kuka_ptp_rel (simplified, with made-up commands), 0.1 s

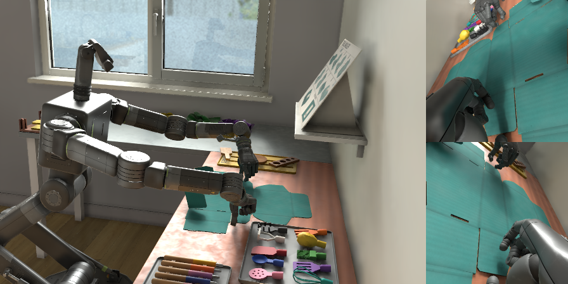R joints 91 27 -89 36 131 -66 -75, 678 -195 8, 4 13 -99, 30 94 14, 25, tips 17 19 106, 16 75 107, 6 43 74, -10 40 66, -21 39 60. L joints 77 22 -48 43 91 -74 -64, 675 159 7, 5 -13 -99, -31 94 -14, 25, tips 16 -19 107, 16 -75 108, 6 -44 74, -10 -40 66, -21 -39 60. Torso joints 193. Base. Camera 729 -1595 731, -10 95 -30, 99 12 4

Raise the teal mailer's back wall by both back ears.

R: PTP_REL {A1 -0.26, A2 -0.18, A3 0.08, A4 0.03, A5 -0.12, A6 0.28, A7 0.03}
L: PTP_REL {A1 0.00, A2 -0.50, A3 -0.06, A4 -0.50, A5 -0.15, A6 0.27, A7 -0.14}
L: GRIP(25.3)
